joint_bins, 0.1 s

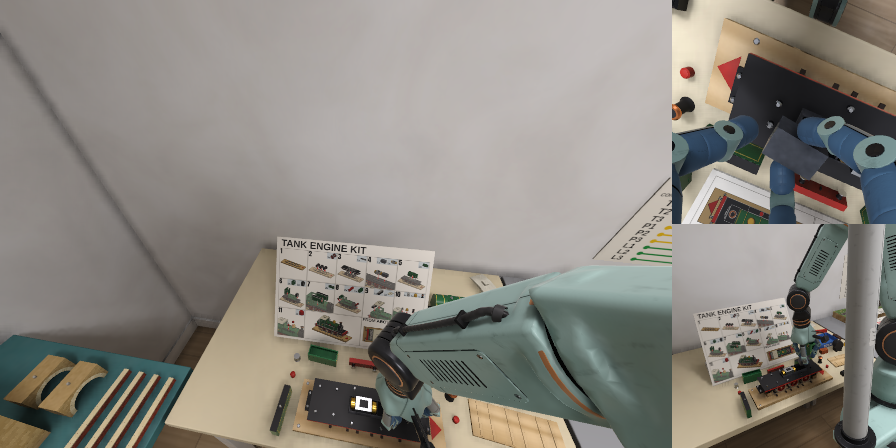R joints -33 4 142 -25 33 -27, 231 114 118, 1 -17 -99, 15 98 -16, 29, tips 0 -28 146, 18 9 149, -18 9 149. Torso joints 256. Base. Camera 58 224 716, 77 12 -63, 16 -99 0

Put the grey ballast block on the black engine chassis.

126 130 126 127 129 123 26 128 128 128 128 128 128 128 128 128 128 128 128 128
